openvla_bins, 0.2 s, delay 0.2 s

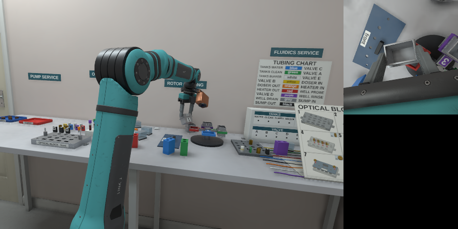R 83 -3 1001, -12 95 28, 82 -6 58, 58. Base. Camera 312, 5 -98 -17

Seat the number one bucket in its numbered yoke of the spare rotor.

155 133 102 159 171 141 122 128 128 128
